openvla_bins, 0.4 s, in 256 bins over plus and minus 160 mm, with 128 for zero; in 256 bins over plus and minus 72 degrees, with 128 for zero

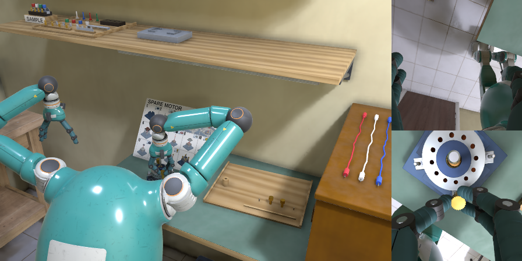R -137 165 1484, -1 81 58, 97 -13 18, 6, tips 0 -13 145, 12 9 146, -12 12 146. L -563 34 1496, 0 89 46, 98 10 -20, 126, tips 0 75 145, 12 -74 147, -12 -74 147. Camera 1815, 0 -89 -46

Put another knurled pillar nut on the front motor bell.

128 128 128 131 134 135 0 128 128 128 128 128 128 128 128 128 128 128 128 128 128 128 255 128 128 128 128 128 128 128 128 128
